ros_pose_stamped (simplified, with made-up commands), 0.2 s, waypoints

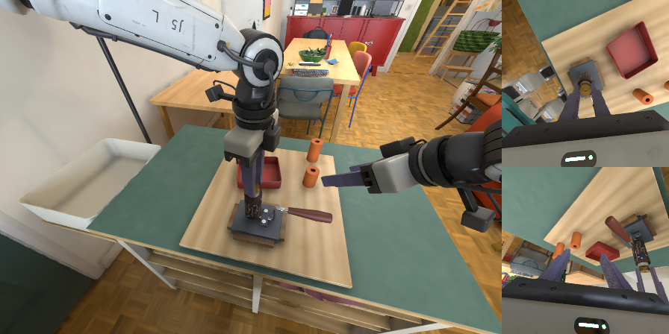R 456 -196 193, 58 27 -77, -43 90 -1, 75. L 428 11 181, 0 0 -100, 92 -39 0, 26. Base. Camera 152 4 503, 72 3 -69, 5 -100 0
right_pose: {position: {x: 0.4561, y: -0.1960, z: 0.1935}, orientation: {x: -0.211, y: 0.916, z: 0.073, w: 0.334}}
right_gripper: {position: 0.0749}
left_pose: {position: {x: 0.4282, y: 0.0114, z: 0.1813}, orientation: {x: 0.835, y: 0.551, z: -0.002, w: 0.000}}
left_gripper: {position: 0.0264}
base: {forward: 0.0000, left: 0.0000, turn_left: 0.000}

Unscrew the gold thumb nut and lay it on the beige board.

left_pose: {position: {x: 0.4281, y: 0.0114, z: 0.1808}, orientation: {x: 0.911, y: 0.412, z: -0.002, w: -0.001}}
left_gripper: {position: 0.0384}
base: {forward: -0.0004, left: 0.0000, turn_left: 0.000}
